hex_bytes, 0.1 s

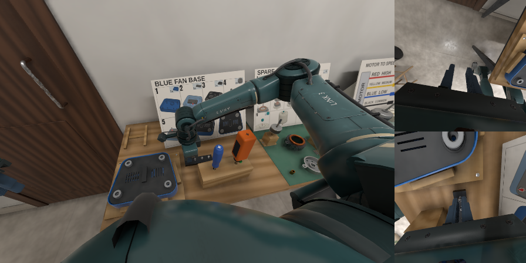R -35 464 299, 0 100 0, -28 0 96, 8. L -502 358 134, -1 100 -1, 98 1 21, 27. Base. Head -19 46. Camera 502, 0 72 70, 100 0 0

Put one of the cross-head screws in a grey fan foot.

83E812709800800800FED800800800800800800C09800800800800800
